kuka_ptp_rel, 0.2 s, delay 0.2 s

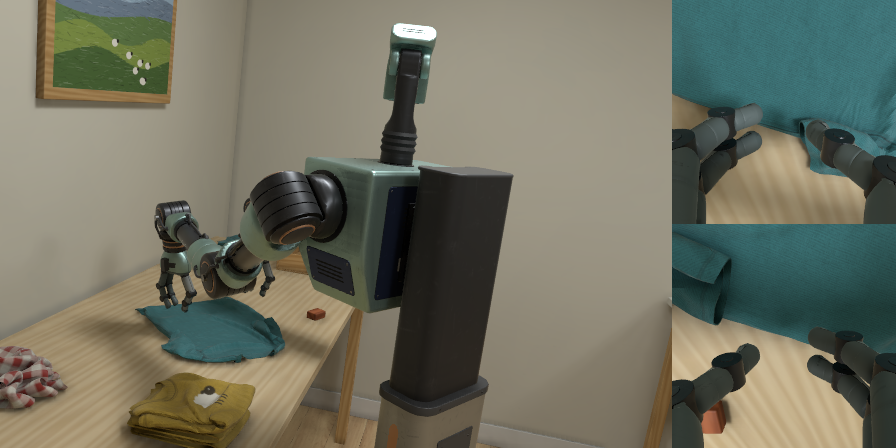R joints 53 -7 47 -7 -101 -8, 659 -176 87, -1 -4 -100, 98 22 -2, 35, tips 0 -27 146, 12 26 147, -12 25 147. L joints 47 -13 57 -1 -102 21, 636 86 88, 1 -14 -99, -98 -20 1, 32, tips 0 25 145, 12 -24 146, -12 -24 146. Torso joints 712. Base. Camera -707 901 646, 69 -69 -19, -69 -72 12

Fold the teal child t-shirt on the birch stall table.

R: PTP_REL {A1 -0.03, A2 -0.04, A3 0.09, A4 -0.05, A5 -0.05, A6 0.01}
R: GRIP(35.3)
L: PTP_REL {A1 -0.05, A2 0.03, A3 0.11, A4 0.03, A5 -0.05, A6 -0.02}
L: GRIP(31.9)
SET_base({forward 2.9, left -21.3, turn_left 2.26})
